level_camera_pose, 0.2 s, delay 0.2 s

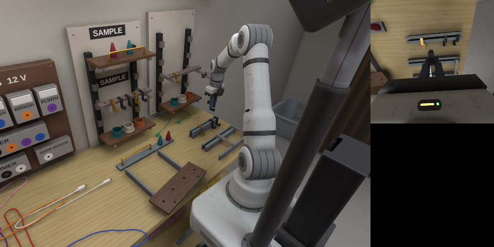R 195 604 1100, 0 100 0, 69 0 73, 11. Base. Camera 793, 4 55 83, 100 -8 0
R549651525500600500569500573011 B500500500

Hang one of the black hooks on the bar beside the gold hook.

R548626522500600500569500573000
